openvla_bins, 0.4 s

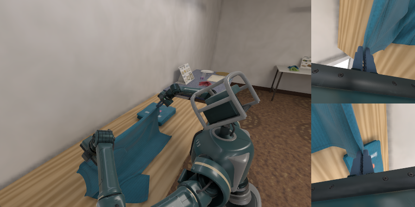R 19 20 1174, -55 56 62, -66 -74 9, 3. L -302 247 687, -54 57 62, 67 74 -9, 4. Base. Camera 1530, 1 -90 -43

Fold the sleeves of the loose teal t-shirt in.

128 128 128 128 128 128 3 128 128 128 128 128 128 6 128 128 128
